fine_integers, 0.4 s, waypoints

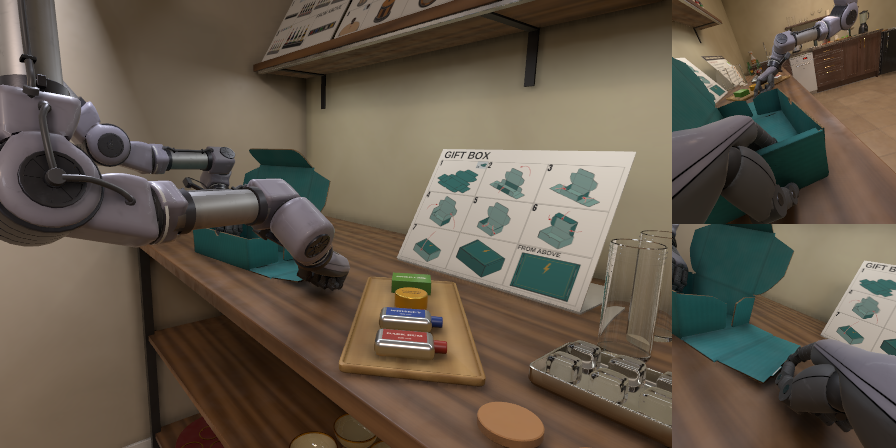R 428 -273 -7, 11 39 -91, 96 21 20, 0, tips 33 78 94, 26 107 122, 5 40 64, -11 37 58, -27 36 54. L 469 136 20, -37 -13 -92, 1 99 -14, 9, tips 17 -35 121, 21 -58 125, 5 -59 124, -12 -56 119, -31 -61 109. Base. Camera -101 -837 266, 72 67 -18, 69 -73 1
42767,-27280,-679,-17956,-23117,-5692,0,3258,7821,9433,2617,10731,12185,500,4031,6377,-1121,3724,5847,-2686,3624,5431,46887,13583,2020,-490,-27554,1944,874,1711,-3457,12150,2138,-5756,12464,500,-5907,12404,-1161,-5600,11918,-3090,-6051,10880,0,0,0

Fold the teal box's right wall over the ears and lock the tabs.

42360,-24702,1646,-16028,-20423,-9152,0,3256,7810,9444,2709,11252,12001,500,4033,6369,-1100,3729,5838,-2663,3578,5405,45408,13719,303,-291,-26872,1902,706,1745,-3608,12179,2146,-5708,12477,500,-5844,12408,-1375,-7964,12657,-3051,-6064,10878,2,39,9
